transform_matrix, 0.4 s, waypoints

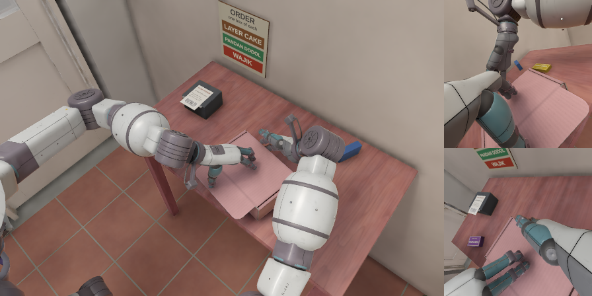R 792 -45 136, -74 41 -53, 67 46 -58, 35, tips 73 128 92, 38 177 120, 6 190 126. L 722 -28 105, 15 -3 -99, -96 25 -15, 119, tips 21 13 152, 30 -130 153, 6 -130 154. Base. Camera 418 -442 964, 33 49 -81, 78 -62 -6
right matrix: -0.007 0.672 -0.741 0.792 0.782 0.465 0.414 -0.045 0.623 -0.577 -0.529 0.136; gripper: 0.035; thumb: 0.073 0.128 0.092; index: 0.038 0.177 0.120; middle: 0.006 0.190 0.126
left matrix: -0.256 -0.955 0.147 0.722 -0.967 0.254 -0.035 -0.028 -0.004 -0.151 -0.988 0.105; gripper: 0.119; thumb: 0.021 0.013 0.152; index: 0.030 -0.130 0.153; middle: 0.006 -0.130 0.154
base: 0.000 0.000 0.000

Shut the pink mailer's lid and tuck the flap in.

right matrix: -0.007 0.671 -0.741 0.792 0.782 0.465 0.414 -0.045 0.623 -0.577 -0.528 0.136; middle: 0.005 0.189 0.127
left matrix: -0.256 -0.907 0.335 0.730 -0.967 0.241 -0.087 -0.026 -0.002 -0.346 -0.938 0.077; thumb: 0.022 0.015 0.151; index: 0.030 -0.130 0.154
